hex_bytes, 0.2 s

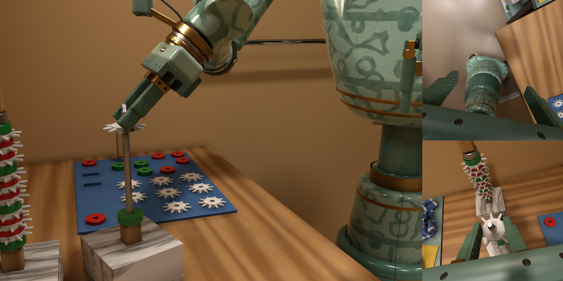R -121 136 586, -66 72 -24, -34 0 94, 36. L 326 112 557, 0 100 0, -95 0 30, 110. Base. Camera 393, 0 28 96, 100 -1 0

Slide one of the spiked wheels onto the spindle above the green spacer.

6A3804960800800800C37800800800800800800000800800800
